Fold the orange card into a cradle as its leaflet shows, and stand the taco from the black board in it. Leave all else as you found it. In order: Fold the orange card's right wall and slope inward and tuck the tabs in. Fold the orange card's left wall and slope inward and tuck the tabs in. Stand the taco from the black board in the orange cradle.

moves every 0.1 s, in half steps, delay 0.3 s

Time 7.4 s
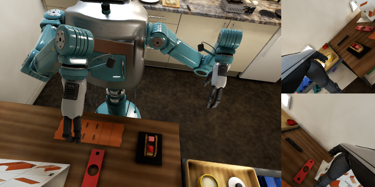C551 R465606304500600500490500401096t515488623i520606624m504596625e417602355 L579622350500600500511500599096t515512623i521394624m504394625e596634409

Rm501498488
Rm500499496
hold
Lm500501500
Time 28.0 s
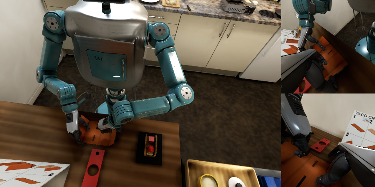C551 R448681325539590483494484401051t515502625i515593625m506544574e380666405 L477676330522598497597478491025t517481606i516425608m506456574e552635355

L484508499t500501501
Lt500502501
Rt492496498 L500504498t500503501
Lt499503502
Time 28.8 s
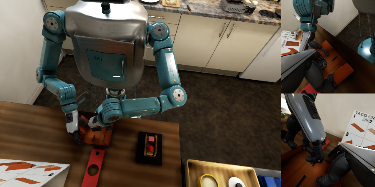C551 R448681325539590483493484401052t515501624i515593625m506544574e380666405 L469676331522598498597478491023t516479605i516425608m506456574e546636353

L560492493505500530500t500501500
Rt492497499 L568512491505500532500t500499500
L562532491503500532500
Rt492497499 L544546494503500524500
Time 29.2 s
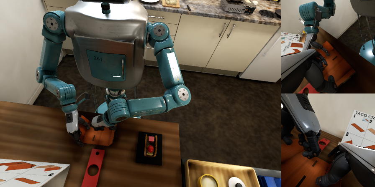C551 R448681325539590483493484401052t515501624i515593625m506544574e380666405 L474674331509600498599490491027t516482607i516425608m506456574e558637359

Rt493498500 L514558497501500512500e515518527
L486554499e492518508
L466536500
Rt493498499 L458518502
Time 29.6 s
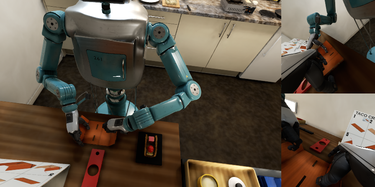C551 R448681325539590483493484401052t515501624i515593625m506544574e380666405 L484681330490599501599510491026t516481607i516425608m506456574e568641368

L456506500500500500500
L462502502
Rt493499500 L474500501
L484498499
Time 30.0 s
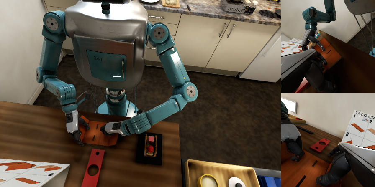C551 R448681325539590483493485401052t515501624i515593625m506544574e380666405 L478687330489599501599511490026t516481607i516425608m506456574e562644366

L490488500
Rt493499500 L490480500
L488474499
L482470499500500498500
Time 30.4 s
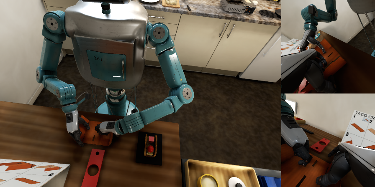C551 R448681325539590483494485401051t515502624i515593625m506544574e380666405 L473686331489599501599511491026t516482607i516425608m506456574e560645365

L476470501500500492500
L468472501499500484500
Rt494499500 L462478502499500478500
L470480503499500484500t500497498
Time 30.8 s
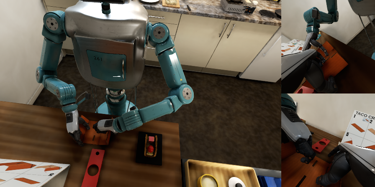C551 R448681325539590483494485401051t515502624i515593625m506544574e380666405 L471681331491600500599509491027t516483607i516425608m506456574e557643362

L496478500500502500500m500501500
Rt494499500 L524470497501502514500t500497498
L542456494503500526500t500498499
L550450492505500530500
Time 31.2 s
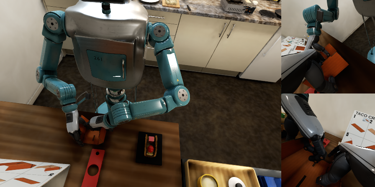C551 R448681325539590483494485401051t516502624i515593625m506544574e380666405 L466676331502600499600498491027t517482607i516425608m506456574e552639357

Rt494498499 L556456492505500532500
L548470492503500526500t500501501
L526486495501500514500
hold
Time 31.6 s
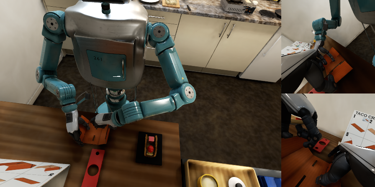C551 R448681325539590483494485401051t516502625i515593625m506544574e380666405 L474666331484599501598516490024t517480605i516425608m506457574e564639364

L498502498502500500500t500501500
hold
L506504496500500502500t500498500i500502500
L536512492501500512500t501492500i501508500
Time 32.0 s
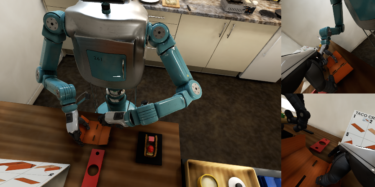C551 R448681325539590483494485401052t516502624i515593625m506544574e380666405 L478663330475597502596526490025t517481606i516425608m506457574e568639366

L571524487503500524500t501489500i501511500
Rt494498500 L577542487503500524500t501491500i501505500
L556556492503500520500i501505500
L518562497503500516500t500502499i501505498m500500499
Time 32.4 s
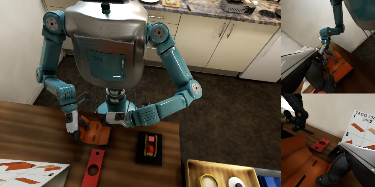C551 R448681325539590483494485401052t516502624i515593625m506544574e380666405 L483665329469595503595531491018t517477606i517430608m506457574e572641372

Rt495498500 L488558497501500514500t499506500i500502500m500499500e485528515
L460534500501500516500t500500501i500501500
L442508501501500518500t500497501m500500501
L436494501501500514500
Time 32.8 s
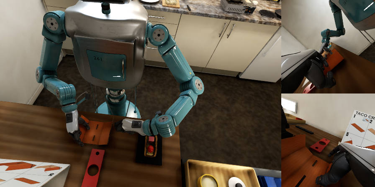C551 R448681325539590483494485401051t516502624i515593625m506544574e380666405 L491674328456590504590544491009t518470606i518436607m506457574e575645378

L438494499t501494497i501507497m500500499
L446496498500500492500t500499499i499500500m500499500
L452500498499500478500i499498501m500500501
Rt495498500 L458502498497500468500i499495502m500500501
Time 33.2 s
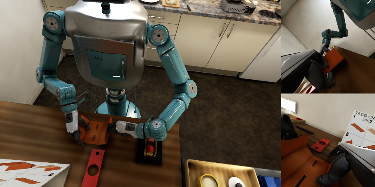C551 R448681325539590483494485401051t516502624i515593625m506544574e380666405 L479677329446584505584554492008t517470607i518437607m506457574e567651377

L462506500496500466500i499496502
L466512502496500464500
L470518501498500464500i499496503
Rt495498500 L474522501498500464500i499496503
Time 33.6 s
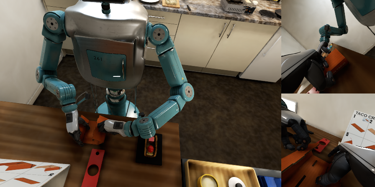C551 R448681325539590483494484401051t516502624i515593625m506544574e380666405 L470677329460592504591540491007t517469606i518438606m506456575e561647369

L478524501498500464500
L482524499496500464500
L484522499496500466500e457476466
L488520497497500474500i500501500
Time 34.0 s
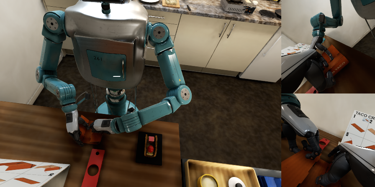C551 R448681325539590483494485401051t516502624i515593625m506544574e380666405 L465680330485599501598515490009t517470606i517435608m506456575e554643361

Rt495497500 L492518500499500482500t500499500i500502499
L496520500
L500518500i500502499
L500514498
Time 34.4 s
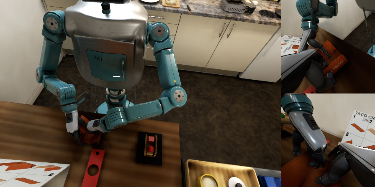C551 R448681325539590483494484401051t516502625i515593625m506544574e380666405 L463684330507600499599493490010t517471606i517434609m506456573e546640356

Lt500496499i500503499
Lt501493497i501506497m500500499
Rt495496499 Lt501489495i502510495m500500497
Lt501487495i502511495
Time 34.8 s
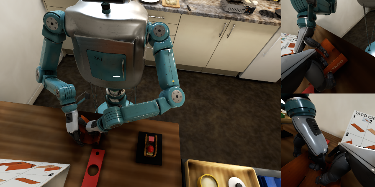C551 R448681325539590483494484401051t516502625i515593625m506544574e380666405 L463685330509600498599491490011t517472607i518436608m506456573e546640356

L502506498t500490497i501508497m500500498
R504526502t495496499 L506490498t500497499i500503499m500501500
R502520502 L508468498t500501500i500499500m500500501
R502502502 L506440498t500502500i500498500
R502482502t495496499 L506422498t500504501i500496501m500500501
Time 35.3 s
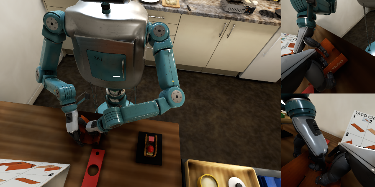C551 R448681325539590483494484401052t516502625i515593625m506544574e380666405 L463685330509600498599491490011t518472607i518436607m506455570e546640356

R496456504t496496499e491490488 L526416493t499507501i499493500m500500501
R486434507t501501500 L555418486502500502500t499508500i499490500m500501502
R469432517t503503501 L591436476502500504500i499492500m500501502
R453436526 L620458467502500506500
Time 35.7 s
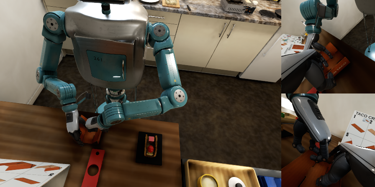C551 R448680325538591483493484401054t513499624i515593625m506544574e381666405 L464674329509600499599491490013t517474607i518435607m506455572e547636354

R438448533 L636476466
R430460539t501501500 L638486464500500504500
R424472541 L638492464500500504500
R424480541 L634498466502500504500
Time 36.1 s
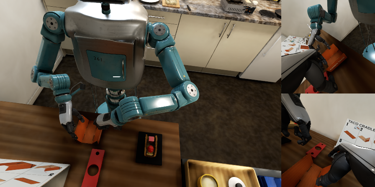C551 R440665329538590481493482402053t514501625i515593625m506544574e372661404 L485660324505600499599494490025t517481607i517425608m506456574e565628358

R432488537 L617502469502502504500
R445494530 L595508474
R461498518 L565512483500500502500e521490517
R475498511 L538516490
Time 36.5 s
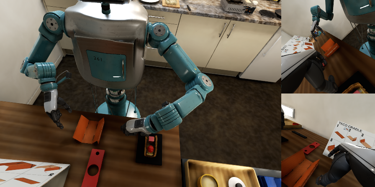C551 R425659338538590481493482402052t515501625i515593625m506544574e357654415 L513658317502600500599498490026t516482607i517425608m506456574e578625367

L516512495
R496502502
hold
hold
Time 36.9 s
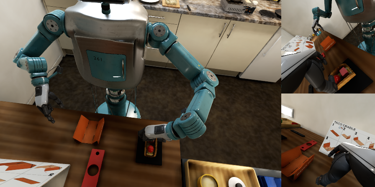C551 R417658342538591481493482402052t515501625i515593625m506544574e352650421 L525660314500600500599500490026t516482607i517425608m506456574e581624369

hold
hold
hold
L500500502
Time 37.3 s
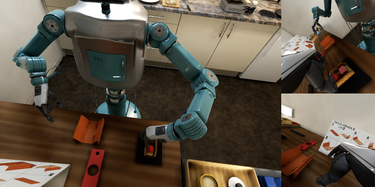C551 R417658342538591481493483402052t515501625i515593625m506544574e352650421 L525661314500600500599500490026t516482607i517425608m506456574e581624369

L498500502
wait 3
Li500500501
Lt501503505i499495507m500500507
Lt501511514i500485515m499494526
Lt500522516i502475515m498469545
Lt498525511i504477508m499445542
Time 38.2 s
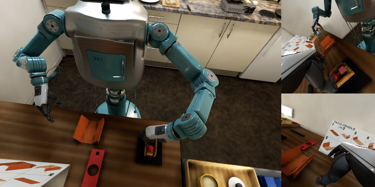C551 R417658342538591481493483402052t515501625i515593625m506544574e352650421 L525661314500600500599500490027t517482608i516423610m506457575e581624369

Lt501519503i503492502m500450524
Lt499509500i502497500m499466506
Lt499504499i502498500m499484500
hold
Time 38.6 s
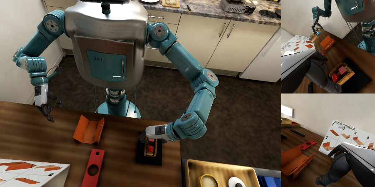C551 R417658342538591481493483402052t515501625i515593625m506544574e352650421 L525661314500600500599500490090t516508624i519396625m505410626e581624369

L502504500t499496501i501508501m500504499
L502520502t499490501i500512501m500511499
L502536504t500488501i500510500m500511500
L502550506502502502500t500488500i500506498m500512500
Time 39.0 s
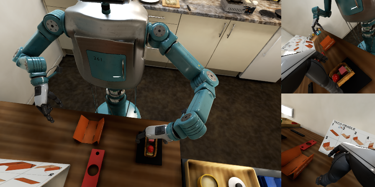C551 R417658342538591481493483402052t515501625i515593625m506544574e352650421 L525661314500600500599500490096t516512623i521396625m504394626e581624369

L502554504t500496500i500501499m500505500
L500544502t500495500i500504500m500505500
L500526502t500493500i500505500m500502500
L500512502t499500500i500501500m500501500
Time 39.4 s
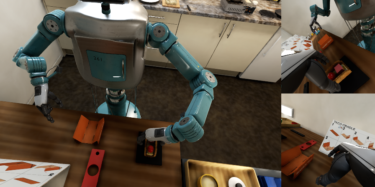C551 R417658342538591481493483402052t515501625i515593625m506544574e352650421 L525670315499600501599501489073t515497624i521409625m504410625e581628371

Lt500496500i500503500m500502500
Lt500501500i501500500m500501500
Li500501500
Lt500501500i500499500
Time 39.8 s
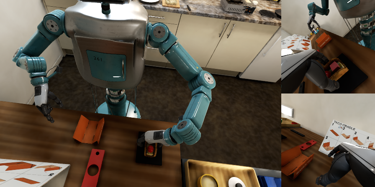C551 R417658342538591481493483402052t515501625i515593625m506544574e352650421 L525674315499600500599501489067t515494625i521412625m504412625e581629371

hold
Lt500497500i500504500m500504500
Lt500496500i500505500m500505500
Lt500496500i500505500m500505500
Lt500496500i500505500m500505500
Lt500496500i500505500m500505500
Lt500496500i500505500m500505500
